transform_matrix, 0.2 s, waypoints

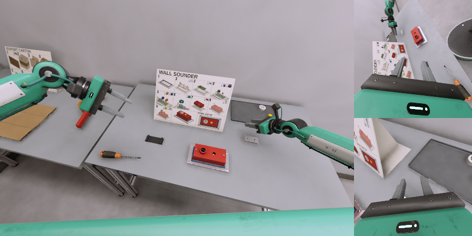R 613 -428 72, 67 36 -64, 48 -88 0, 40. L 498 167 325, 1 -77 -64, -51 55 -66, 46. Base. Head -2 49. Camera 133 -4 680, 66 -3 -75, -4 -100 0
right matrix: 0.567 0.476 0.673 0.613 0.306 -0.880 0.364 -0.428 0.765 -0.001 -0.644 0.072; gripper: 0.040
left matrix: -0.859 -0.513 0.005 0.498 -0.331 0.546 -0.769 0.167 0.392 -0.662 -0.639 0.325; gripper: 0.046
base: 0.000 0.000 0.000
head: -0.040 0.849

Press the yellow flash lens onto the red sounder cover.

right matrix: 0.570 0.465 0.678 0.641 0.300 -0.886 0.355 -0.479 0.765 0.001 -0.644 0.062
left matrix: -0.863 -0.505 -0.002 0.498 -0.323 0.554 -0.767 0.167 0.388 -0.662 -0.641 0.325
head: -0.041 0.849
